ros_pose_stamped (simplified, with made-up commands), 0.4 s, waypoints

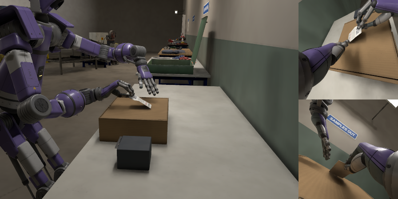R 493 -6 965, 91 4 -41, 41 2 91, 0, tips 16 39 124, 21 49 125, 4 51 124, -12 48 121. L 527 157 943, -6 8 -100, -57 81 10, 29, tips 56 -104 74, 27 -143 97, 4 -152 104, -18 -145 98. Base. Camera 685 -1186 1251, -9 96 -25, 100 9 1
right_pose: {position: {x: 0.4925, y: -0.0059, z: 0.9648}, orientation: {x: 0.580, y: 0.609, z: 0.388, w: 0.377}}
right_gripper: {position: 0.0000}
right_thumb: {thumb_x: 0.0156, thumb_y: 0.0391, thumb_z: 0.1241}
right_index: {index_x: 0.0212, index_y: 0.0494, index_z: 0.1252}
right_middle: {middle_x: 0.0043, middle_y: 0.0513, middle_z: 0.1239}
right_ring: {ring_x: -0.0119, ring_y: 0.0484, ring_z: 0.1211}
left_pose: {position: {x: 0.5266, y: 0.1567, z: 0.9433}, orientation: {x: 0.301, y: -0.952, z: -0.047, w: 0.015}}
left_gripper: {position: 0.0289}
left_thumb: {thumb_x: 0.0564, thumb_y: -0.1039, thumb_z: 0.0741}
left_index: {index_x: 0.0268, index_y: -0.1431, index_z: 0.0972}
left_middle: {middle_x: 0.0044, middle_y: -0.1525, middle_z: 0.1036}
left_ring: {ring_x: -0.0177, ring_y: -0.1449, ring_z: 0.0977}
base: {forward: 0.0000, left: 0.0000, turn_left: 0.000}

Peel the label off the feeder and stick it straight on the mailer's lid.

right_pose: {position: {x: 0.4877, y: -0.0060, z: 0.9550}, orientation: {x: 0.586, y: 0.610, z: 0.382, w: 0.373}}
right_thumb: {thumb_x: 0.0184, thumb_y: 0.0505, thumb_z: 0.1201}
right_index: {index_x: 0.0210, index_y: 0.0474, index_z: 0.1242}
right_middle: {middle_x: 0.0045, middle_y: 0.0478, middle_z: 0.1221}
right_ring: {ring_x: -0.0119, ring_y: 0.0482, ring_z: 0.1211}
left_gripper: {position: 0.0292}
left_thumb: {thumb_x: 0.0554, thumb_y: -0.1038, thumb_z: 0.0741}
left_index: {index_x: 0.0272, index_y: -0.1431, index_z: 0.0976}
left_middle: {middle_x: 0.0044, middle_y: -0.1547, middle_z: 0.1004}
left_ring: {ring_x: -0.0178, ring_y: -0.1450, ring_z: 0.0975}
base: {forward: 0.0000, left: 0.0002, turn_left: 0.000}
